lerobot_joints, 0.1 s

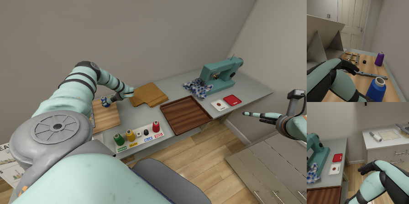R joints 74 71 -67 132 -158 94 -46, 470 -168 340, 45 59 -67, 49 -79 -36, 81, tips 13 -10 103, 18 89 104, 3 90 105. L joints 70 65 -123 75 -136 106 12, 328 615 124, 8 80 -59, 99 -10 0, 70, tips 13 2 105, 18 -80 105, 3 -81 105. Torso joints 335. Base. Head 32 47. Camera 83 43 683, 55 36 -76, 53 -85 -2
{"right_j1.pos": 73.7, "right_j2.pos": 71.5, "right_j3.pos": -66.8, "right_j4.pos": 132.3, "right_j5.pos": -157.8, "right_j6.pos": 94.1, "right_j7.pos": -45.8, "right_grip.pos": 100, "right_thumb_x.pos": 12.6, "right_thumb_y.pos": -10.3, "right_thumb_z.pos": 103.3, "right_index_x.pos": 17.8, "right_index_y.pos": 89.0, "right_index_z.pos": 104.3, "right_middle_x.pos": 3.4, "right_middle_y.pos": 89.6, "right_middle_z.pos": 105.3, "left_j1.pos": 70.4, "left_j2.pos": 65.4, "left_j3.pos": -122.8, "left_j4.pos": 74.6, "left_j5.pos": -136.1, "left_j6.pos": 105.7, "left_j7.pos": 12.2, "left_grip.pos": 87, "left_thumb_x.pos": 12.7, "left_thumb_y.pos": 2.3, "left_thumb_z.pos": 104.6, "left_index_x.pos": 18.3, "left_index_y.pos": -80.5, "left_index_z.pos": 105.2, "left_middle_x.pos": 3.5, "left_middle_y.pos": -81.0, "left_middle_z.pos": 105.5, "t1.pos": 335.2, "forward.pos": 0.0, "left.pos": 0.0, "turn_left.pos": 0.0, "pan.pos": 32.0, "tilt.pos": 46.9}

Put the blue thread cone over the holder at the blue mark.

{"right_j1.pos": 73.6, "right_j2.pos": 71.5, "right_j3.pos": -66.8, "right_j4.pos": 132.2, "right_j5.pos": -157.8, "right_j6.pos": 94.1, "right_j7.pos": -45.8, "right_grip.pos": 100, "right_thumb_x.pos": 12.6, "right_thumb_y.pos": -10.3, "right_thumb_z.pos": 103.3, "right_index_x.pos": 17.8, "right_index_y.pos": 89.0, "right_index_z.pos": 104.3, "right_middle_x.pos": 3.4, "right_middle_y.pos": 89.6, "right_middle_z.pos": 105.3, "left_j1.pos": 69.3, "left_j2.pos": 66.9, "left_j3.pos": -122.7, "left_j4.pos": 70.5, "left_j5.pos": -135.7, "left_j6.pos": 102.4, "left_j7.pos": 9.1, "left_grip.pos": 87, "left_thumb_x.pos": 12.8, "left_thumb_y.pos": 2.2, "left_thumb_z.pos": 104.6, "left_index_x.pos": 18.2, "left_index_y.pos": -80.7, "left_index_z.pos": 105.1, "left_middle_x.pos": 3.5, "left_middle_y.pos": -81.2, "left_middle_z.pos": 105.5, "t1.pos": 335.2, "forward.pos": 0.1, "left.pos": -0.1, "turn_left.pos": 0.0, "pan.pos": 32.0, "tilt.pos": 46.9}
